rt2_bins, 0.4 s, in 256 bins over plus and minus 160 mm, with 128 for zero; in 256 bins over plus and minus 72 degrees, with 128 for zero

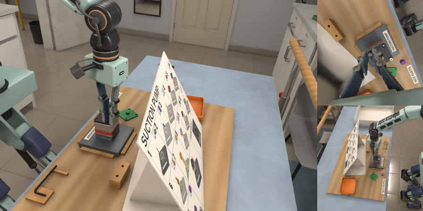R 500 -28 127, 0 1 -100, -96 28 0, 14. Base. Camera 778 -587 569, -20 82 -54, 96 27 6

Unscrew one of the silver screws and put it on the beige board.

0 129 128 128 128 129 37 230 128 128 128
